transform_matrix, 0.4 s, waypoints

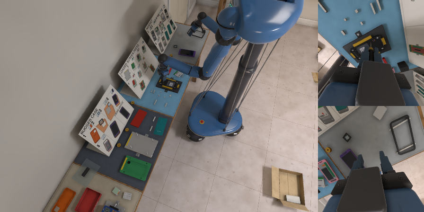R 399 -331 144, 34 -13 -93, -33 -95 1, 50. L 466 212 106, 0 0 -100, 77 -63 0, 16. Base. Camera 33 1256 1518, 22 -47 -85, -93 -37 -4
right matrix: 0.882 -0.325 0.341 0.399 -0.300 -0.946 -0.126 -0.331 0.363 0.009 -0.932 0.144; gripper: 0.050
left matrix: 0.632 0.775 -0.002 0.466 0.775 -0.632 -0.002 0.212 -0.003 -0.001 -1.000 0.106; gripper: 0.016
base: 0.000 0.000 0.000

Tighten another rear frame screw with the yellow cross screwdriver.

right matrix: 0.882 -0.325 0.341 0.399 -0.300 -0.946 -0.126 -0.331 0.363 0.009 -0.932 0.145
left matrix: -0.069 0.998 -0.003 0.490 0.998 0.069 -0.002 0.213 -0.002 -0.003 -1.000 0.105; gripper: 0.000
